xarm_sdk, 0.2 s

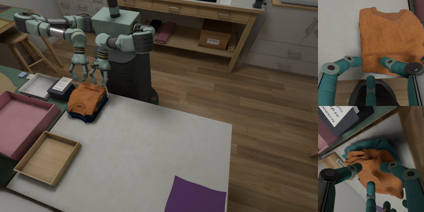R 429 -86 137, 55 7 -83, -44 87 -22, 39, tips 0 -27 147, 24 13 147, -23 14 147. L 429 46 137, 55 -7 -83, 38 -87 32, 39, tips 0 28 147, 24 -14 147, -24 -14 147. Base. Camera 994 592 863, -56 -17 -81, -29 96 0
right.set_servo_cartesian([428.8, -86.1, 137.0, -165.0, 30.5, -145.2])
right.set_gripper_position(232)
right.move_thumb(0.0, -27.4, 147.2)
right.move_index(24.1, 13.5, 146.9)
right.move_middle(-23.5, 13.6, 146.9)
left.set_servo_cartesian([429.2, 46.0, 137.2, 158.7, -26.7, 33.5])
left.set_gripper_position(235)
left.move_thumb(0.0, 27.9, 146.6)
left.move_index(23.9, -13.5, 146.8)
left.move_middle(-23.9, -14.0, 146.8)
base.move(0.0, 0.0, 0.0)

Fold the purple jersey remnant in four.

right.set_servo_cartesian([430.3, -85.7, 168.2, -166.3, 28.7, -145.8])
right.set_gripper_position(233)
right.move_thumb(0.0, -27.5, 147.2)
right.move_index(23.9, 13.6, 146.8)
right.move_middle(-23.6, 13.8, 146.9)
left.set_servo_cartesian([431.7, 45.6, 168.9, 159.9, -24.9, 33.0])
left.set_gripper_position(237)
left.move_thumb(0.0, 27.2, 146.6)
left.move_index(23.3, -13.1, 146.7)
left.move_middle(-24.0, -14.2, 146.7)
base.move(0.0, 0.1, 0.0)
